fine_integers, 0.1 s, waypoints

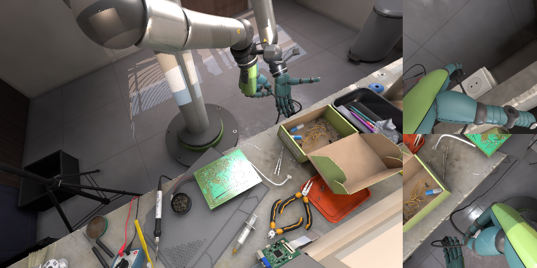R 430 71 664, 33 65 -68, 7 -74 -67, 0, tips 16 43 124, 17 52 126, 7 45 63, -10 43 56, -22 42 51. L 503 207 535, 95 -31 -7, 7 -2 100, 96, tips 86 14 98, 25 -138 102, 5 -152 104, -22 -130 111, -46 -109 96. Camera 651 -344 1150, -48 25 -84, 68 71 -18
42976,7056,66437,-23607,793,-4394,0,1555,4264,12436,1697,5167,12567,652,4476,6273,-1018,4270,5559,-2213,4223,5101,50256,20697,53507,14010,10166,9424,9600,8646,1448,9767,2455,-13819,10239,514,-15200,10379,-2198,-13041,11090,-4559,-10938,9640

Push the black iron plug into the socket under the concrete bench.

42952,5398,64166,-23645,927,-4464,0,1935,7307,10887,2359,2059,10884,654,4478,6264,-1066,4203,5602,-2177,4221,5106,51684,21591,52773,13758,10545,9326,9600,8654,1450,9785,2338,-13864,10174,361,-15339,10075,-2087,-13142,10989,-4579,-10989,9604
